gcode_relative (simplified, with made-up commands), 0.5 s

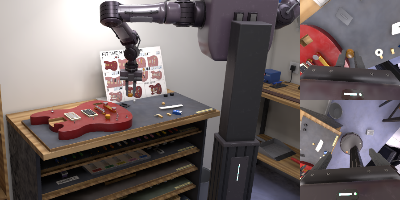R 305 -191 439, 0 1 -100, -51 -86 -1, 110. L 325 397 123, 1 0 -100, -17 -99 0, 23. Base. Camera -1466 696 714, 92 -21 -32, -20 -98 5

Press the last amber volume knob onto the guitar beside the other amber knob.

T1 G91 G1 X-0.3 Y0.3 Z0.1
T2 G91 G1 X-115.8 Y54.6 Z0.0 A-0.2 B0.3 C5.0 S0.0
